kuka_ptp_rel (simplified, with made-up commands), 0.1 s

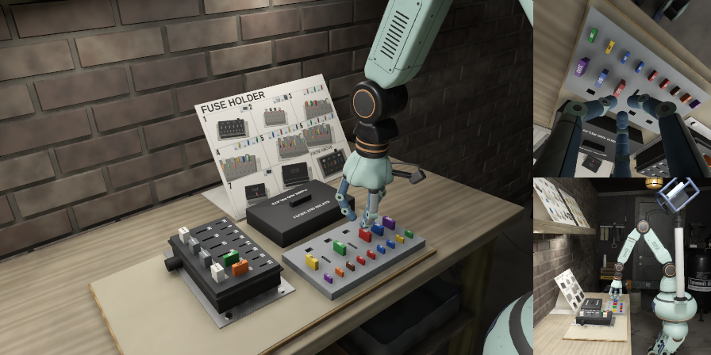R joints -6 23 129 -1 17 -91, 390 45 89, 10 2 -99, -14 99 0, 18, tips 0 -17 147, 15 9 147, -15 9 146. Torso joints 306. Base. Camera -175 546 555, 80 -41 -44, -48 -87 -6

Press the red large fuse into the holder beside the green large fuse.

PTP_REL {A1 0.18, A2 0.65, A3 0.18, A4 -0.28, A5 -0.99, A6 0.68}
GRIP(18.1)
